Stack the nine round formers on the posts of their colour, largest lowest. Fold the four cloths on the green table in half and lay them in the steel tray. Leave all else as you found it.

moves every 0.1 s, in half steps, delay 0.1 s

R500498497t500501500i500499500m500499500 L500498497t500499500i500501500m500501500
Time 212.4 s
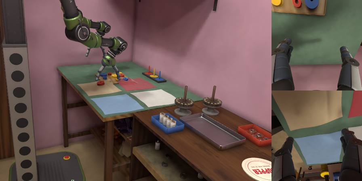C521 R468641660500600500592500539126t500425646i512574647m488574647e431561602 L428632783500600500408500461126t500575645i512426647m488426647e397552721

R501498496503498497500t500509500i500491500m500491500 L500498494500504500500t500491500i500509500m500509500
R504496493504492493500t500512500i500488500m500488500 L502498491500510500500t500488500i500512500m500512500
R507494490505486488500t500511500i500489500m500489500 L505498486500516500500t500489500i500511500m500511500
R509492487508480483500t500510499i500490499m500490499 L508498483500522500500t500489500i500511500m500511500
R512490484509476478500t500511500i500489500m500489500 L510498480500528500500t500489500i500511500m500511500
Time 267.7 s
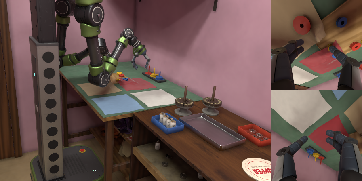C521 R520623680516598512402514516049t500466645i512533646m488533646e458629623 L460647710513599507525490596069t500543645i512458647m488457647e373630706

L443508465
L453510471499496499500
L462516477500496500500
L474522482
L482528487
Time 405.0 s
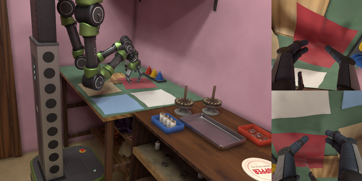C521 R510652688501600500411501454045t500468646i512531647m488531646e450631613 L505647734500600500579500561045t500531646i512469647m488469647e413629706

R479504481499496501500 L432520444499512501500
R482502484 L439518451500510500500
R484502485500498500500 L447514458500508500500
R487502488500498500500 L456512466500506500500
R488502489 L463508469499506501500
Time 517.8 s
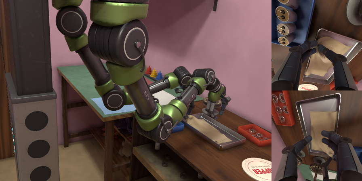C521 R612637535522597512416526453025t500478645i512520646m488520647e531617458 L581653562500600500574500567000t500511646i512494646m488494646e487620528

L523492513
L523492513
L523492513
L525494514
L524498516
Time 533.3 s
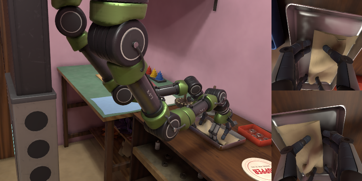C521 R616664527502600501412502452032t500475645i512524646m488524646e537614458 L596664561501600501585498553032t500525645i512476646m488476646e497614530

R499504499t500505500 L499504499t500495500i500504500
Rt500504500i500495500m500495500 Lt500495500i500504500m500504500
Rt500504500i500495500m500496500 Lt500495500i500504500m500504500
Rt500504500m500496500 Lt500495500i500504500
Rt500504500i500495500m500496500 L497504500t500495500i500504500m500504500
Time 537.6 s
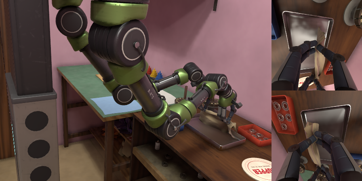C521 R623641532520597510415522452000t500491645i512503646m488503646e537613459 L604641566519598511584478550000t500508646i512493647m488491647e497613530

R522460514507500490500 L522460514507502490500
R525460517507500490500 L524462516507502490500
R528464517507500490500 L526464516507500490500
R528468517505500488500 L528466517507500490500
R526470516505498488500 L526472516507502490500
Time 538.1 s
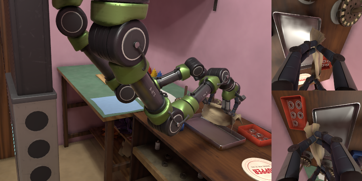C521 R629633536526595515417530453000t500491645i512503646m488503646e540610462 L609633570526595516582470548000t500508646i512493647m488491647e500611532

R523474513505498491500 L522476514505502491500
R516482509 L518482510
R512488505503500497500 L512486505503500497500
R506492503 L506492503503500497500
hold
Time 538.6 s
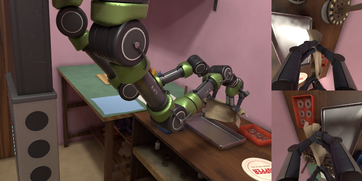C521 R633629539531593518419536454000t500491645i512503646m488503646e542608463 L614629573531593518581464546000t500508646i512493647m488491647e503609533

hold
hold
hold
hold
hold
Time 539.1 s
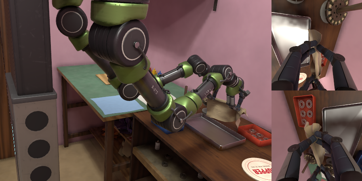C521 R634628539532593518419537454000t500491645i512503646m488503646e542608464 L615628573532593519581463546000t500508646i512493647m488491647e503609533

hold
hold
hold
hold
hold
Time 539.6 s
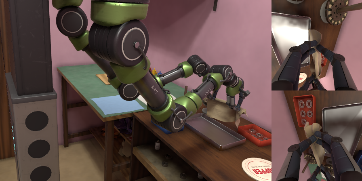C521 R634628539532593518419537454000t500491645i512503646m488503646e542608464 L615628573532593519581463546000t500508646i512493647m488491647e503609533

hold
hold
hold
R497504497 L496506499499500501500
R497512497 L494512497
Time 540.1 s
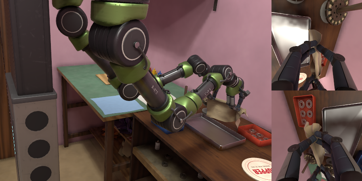C521 R634628539532593518419537454000t500491645i512503646m488503646e542608464 L615628573532593519581463546000t500508646i512493647m488491647e503609533

R496522496499500501500 L494522497497500503500
R494528497497500503500 L494528495
R493532496 L493532496497500503500
R491532495499500504500 L490534493499500504500
R488532492499500504500 L488532492499500504500
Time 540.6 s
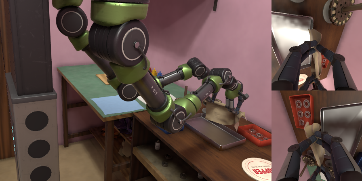C521 R634633539531594517419535453000t500491645i512503646m488503646e542609463 L614633573530594518581465547000t500508646i512493647m488491647e502610532

R485532492 L487530491499500504500
R484530491497500503500 L484528491497500503500
R482528490497500503500 L482528490497500503500
R481524488497502503500 L478526488496500504500
R477524487499502504500 L477524487
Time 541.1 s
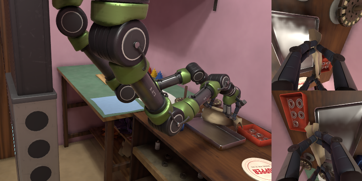C521 R631640537528595516418532453000t500491645i512503646m488503646e540611461 L611640571528595516582468547000t500508646i512493647m488491647e500612532

R475524486499500504500 L475520486497500503500
R475522486499500504500 L475522486499500504500
R475520486497500503500 L475520486499500504500
R475520486497500503500 L475520486499500504500
R475522486497500503500 L475522486497500503500
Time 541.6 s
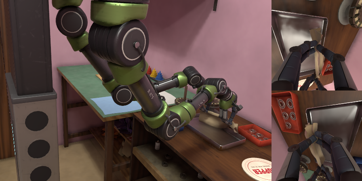C521 R626645535525596514417529453000t500491645i512503646m488503646e536614459 L607645568525596515583471548000t500508646i512493647m488491647e496614530

R475522486497500506500 L475522486496500504500
R474522484 L475522486
R475520486499500504500 L474520487499502504500
R474522484497500503500 L474520487499502504500
R475520486497500503500 L475520486499500504500
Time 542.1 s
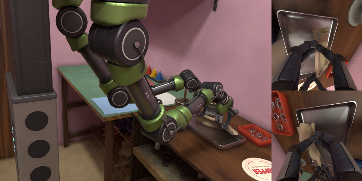C521 R621650532523597513416526453000t500491645i512503646m488503646e533617456 L601650565522597513584474548000t500508646i512493647m488491647e492617529

R475520486497500503500 L474522484496500504500
R475522486499500504500 L475520486
R475522486499500504500 L475520486497500503500
R477518487499500504500 L477520487499500504500
R481514488 L481516488
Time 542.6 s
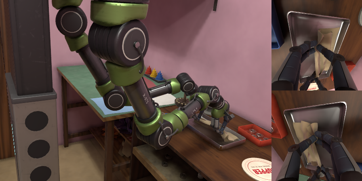C521 R616655529520597511415523452000t500491645i512503646m488503646e530619453 L597654563520597511585477548000t500508646i512493647m488491647e487620527

R487510491499500501500 L485510492
L491506495499500501500m500518492
hold
hold
R499500499 Li500518491
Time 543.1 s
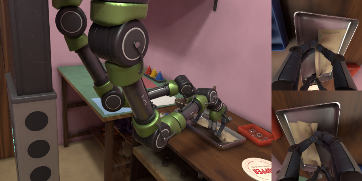C521 R613657527519598511415522452000t500491645i512503646m488503646e528621452 L594658561518598510585480548000t500508646i512493647m488491647e486621527

hold
R499500499499500501500
R496504499496500507500 L499504499497500506500
R496510499492500512500 L499510499493498510500
R497516497491500516500 L496518499491498516500
R497520497488500519500 L496520499490498518500
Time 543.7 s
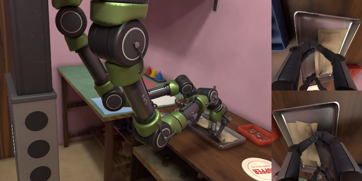C521 R613659527515598509414518451000t500491645i512503646m488503646e529620453 L594658561515598509585483549000t500507646i512493647m488491647e487620527

R496518496490500518500 L496518499490498518500
R494514497492500515500 L497514497491498513500
R494508497495500509500
hold
R499500499499500501500 L497500500
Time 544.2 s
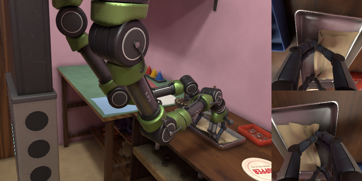C521 R612662527504600502413504451000t500491645i512503646m488503646e533617456 L593662560504600502586495551000t500507646i512493647m488490647e492617529

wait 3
R499498499 L499498499
hold
hold
Rt500490499
Rt500486502
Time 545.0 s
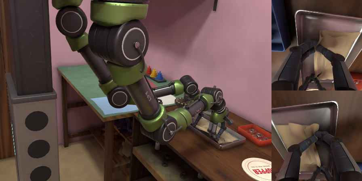C521 R612663527503600501413503451000t500491645i512503646m488503646e534616456 L593662561504600502586496551000t500507646i512493647m488490647e492617529

Rt500482504
Rt500480503
Rt500482501
Rt500485499
Rt500485499
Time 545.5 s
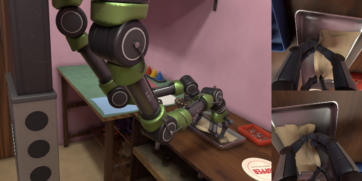C521 R612663527503600501413503451007t500463649i512487638m488489638e534616456 L593662561504600502586496551000t500507646i512493647m488490647e492617529

Rt500485498
Rt500487498
Rt500492498
hold
hold
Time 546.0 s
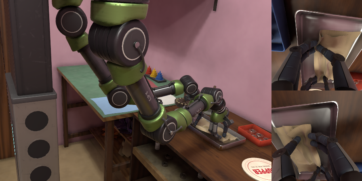C521 R612663527503600501413503451025t500445646i512486638m488488638e534616456 L593662561504600502586496551000t500507646i512493647m488490647e492617529

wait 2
Lt500500498
Lt500511500
Lt500516503
Lt500518503
Lt500518502
Lt500516500
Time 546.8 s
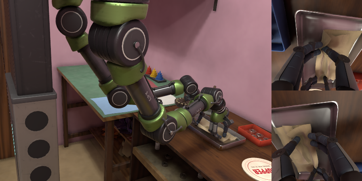C521 R612663527503600501413503451025t500445646i512486638m488488638e534616456 L593662561504600502586496551000t500521647i512507641m488505641e492617529

Lt500515499
Lt500515499
Lt500515498
Lt500512498
hold
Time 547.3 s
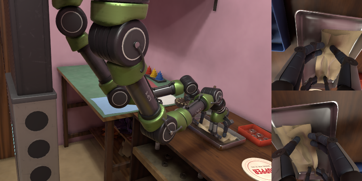C521 R612663527503600501413503451026t500445646i512486638m488488638e534616456 L593662561504600502586496551021t500548648i512511638m488508639e492617529

hold
R496492499501500499500 L497492497
R496484499 L494484497501500499500
R494472497503500497500 L493472496503500497500
R493464496503500494500 L491464495504502496500
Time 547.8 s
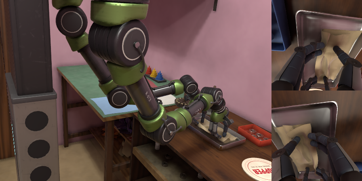C521 R612662527504600502413504451026t500445646i512486638m488488638e533617456 L593662560504600502586496551028t500555646i512511638m488508639e492617529

R499500499500500500500 L499500499500500500500
R500512500 L500512500
hold
hold
hold
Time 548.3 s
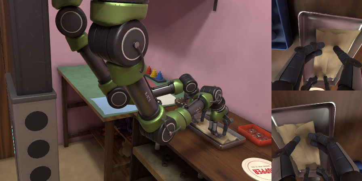C521 R612661527504600502413504451026t500445646i512486638m488488638e533617456 L592660560505600502586495551028t500555646i512511638m488508639e491618529

hold
R497490497501500499500 L496490499501500499500
R497482497503500497500 L496482499
R497470497503500494500 L497470497503500494500
R493460496504500493500 L494460495504500493500
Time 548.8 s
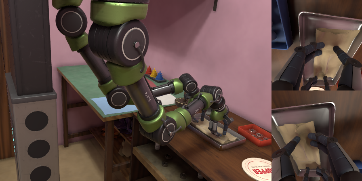C521 R611660527504600503413505451026t500445646i512486638m488488638e533617456 L592659560505600503586494551028t500555646i512511638m488508639e491618529

R491448495504500493500 L490450493505502491500
R488444492505500491500 L488444492505502491500
R487440491505500491500 L487440494505502491500
R484440491505500491500 L485442492505500491500
R484442491505500491500 L485442492507500493500
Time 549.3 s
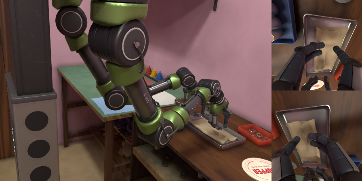C521 R610649526510599506414512451026t500445646i512486638m488488638e530619454 L591649559511599506586487550028t500555646i512511638m488508639e488619527

R484446491505500491500 L485446489507502493500
R485452492505500491500 L487452491505502494500
R490460493504500493500 L488460492503502494500
R491470495 L491470495501500496500
R494480497 L494480497
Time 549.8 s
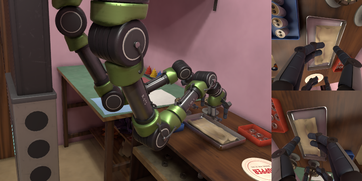C521 R607638524517598510415520452026t500445646i512486638m488488638e528620452 L588638558517598510585481549028t500555646i512511638m488508639e486621526

R496488499501500499500 L496488499501500499500
hold
hold
hold
R497492497t500522500i500517506m500518506 L499494499t500479500i500482506m500481506
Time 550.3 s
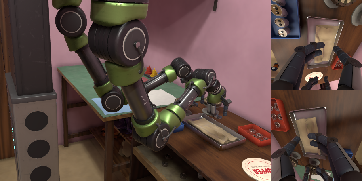C521 R607636524518598511415521452026t500445646i512486638m488488638e528621452 L588636558518598510585479548028t500555646i512511638m488508639e486621526

R497486497499500501500t500521500i500547509m500540509 L497486497499500501500i500460509m500459508
R497474497m500538507 L497474497t500483499i500462507
R496466496497500503500 L494464497497500503500
R495454493497500503500i500513500m500515500 L493454496499500504500i500485500m500489500
R494448492496500504500 L493448496497500506500
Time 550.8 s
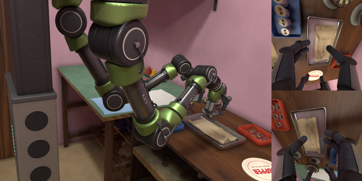C521 R606632523517598510415519452046t500465646i512530647m488527646e529620453 L587632557517598509585481549046t500534645i512473647m488470647e487620526

R494446492497500506500 L493446496497500506500
R495450493497500506500 L493450496497500506500
R496458496497500506500 L494458497
R496464496 L494466497497500503500
R496472496 L494474497497500503500
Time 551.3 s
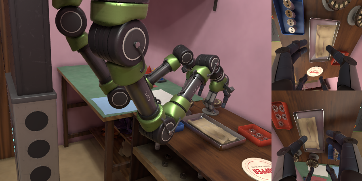C521 R606621522513599508414515451050t500465646i512533647m488533646e532617457 L586621557513599508586484549050t500534645i512467647m488467647e493617528

R496482496499500501500 L496480499
R497490497
hold
hold
hold
B500502500
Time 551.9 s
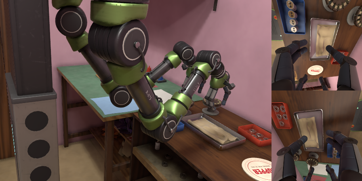C521 R605619522512599507414514451050t500465646i512533647m488533646e534615458 L585619557512599507586486549051t500534645i512467647m488467647e495616528

B500507500
B500516500
B500525500
B500533501
B500540501
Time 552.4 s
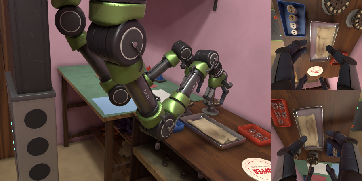C521 R603619526512599507414514451050t500465646i512533647m488533646e531615463 L583618561512599507586486549051t500534645i512467647m488467647e492616533

B500547501
B500554500
B500559501
B500563501
B500567501
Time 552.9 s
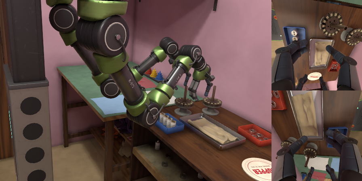C521 R590619550512599507414514451050t500466646i512533647m488533646e518615486 L570619584512599507586486549051t500534645i512467647m488467647e479616556

B500570501
B500571501
B500572501
R499498499 B500572501
B500570501
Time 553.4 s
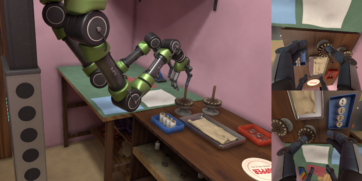C521 R571619583512599507414514450050t500465646i512533647m488533646e500615519 L551619617512599507586486549051t500534645i512467647m488467647e460616589

B500567501
B500564501
B500560501
B500554501
B500548501
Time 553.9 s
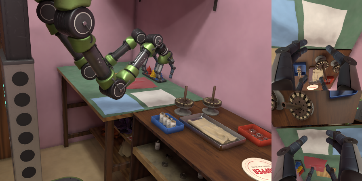C521 R553618614512599507414514450050t500466646i512533647m488533646e483615550 L533619649512599507586486550051t500534645i512467647m488467647e443616619

B500541501
B500534500
B500526500
B500518500
B500509500
